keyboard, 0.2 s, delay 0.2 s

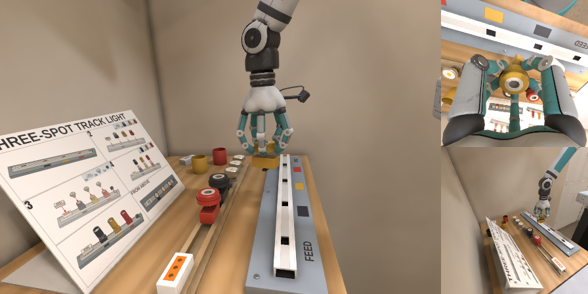R 99 160 591, 0 100 -1, -80 0 -60, 50, tips 0 -33 146, 31 -10 145, 19 26 146, -19 27 146, -32 -11 146. Base. Camera 318, -2 25 97, 100 8 0

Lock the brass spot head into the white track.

> d20 f14 w21 q8 j1 x15
